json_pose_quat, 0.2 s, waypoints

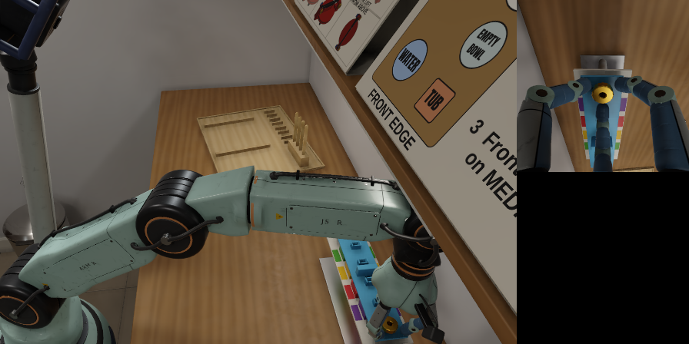R 588 -168 136, 0 0 -100, -87 50 0, 34, tips 0 -25 146, 22 13 147, -22 12 147. Base. Camera 320 -516 756, 10 78 -62, 99 -12 0
{"arm": {"position": [0.588, -0.168, 0.136], "rotation": [0.002, 0.502, -0.865, -0.001], "gripper": 0.034, "thumb": [0.000, -0.025, 0.146], "index": [0.022, 0.013, 0.147], "middle": [-0.022, 0.012, 0.147]}, "base": [0.000, 0.000, 0.000]}

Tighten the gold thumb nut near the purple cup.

{"arm": {"position": [0.589, -0.168, 0.135], "rotation": [-0.001, 0.494, -0.869, 0.002], "gripper": 0.025, "thumb": [0.000, -0.021, 0.146], "index": [0.017, 0.010, 0.146], "middle": [-0.018, 0.010, 0.147]}}
